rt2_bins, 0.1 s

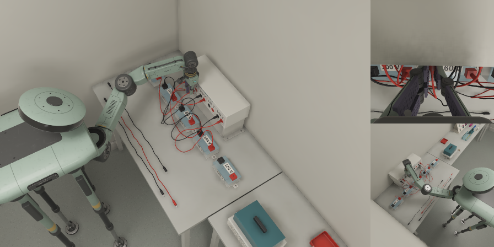R 838 110 171, 0 0 -100, 2 -100 0, 10. Base. Camera 164 -962 1669, 29 49 -82, 86 -52 0

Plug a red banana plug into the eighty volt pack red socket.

0 130 128 128 128 128 128 255 128 128 128
